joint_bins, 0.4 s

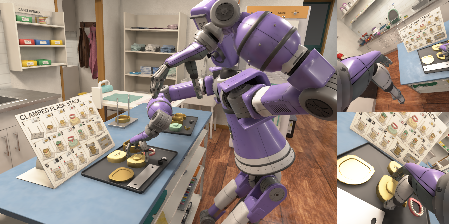R joints 99 12 -99 107 41 -102 118, 452 33 34, 0 0 -100, 92 -38 0, 74, tips 15 2 124, 24 91 125, 6 91 125, -10 40 66. L joints 82 115 -13 121 114 -86 23, 300 375 407, 0 0 -100, -100 0 0, 96, tips 15 12 123, 21 -106 124, 4 -106 125, -13 -107 122. Torso joints 448. Base. Camera 321 999 536, 0 -96 -28, -100 -2 4

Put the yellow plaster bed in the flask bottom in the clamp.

130 128 131 131 131 125 127 149 129 146 125 127 117 128 128 117 127 128 128 125 128 128 128 128 128 128 128 255 128 128 128 128 128 128 128 128 128 128 128 128 128 128 128 128
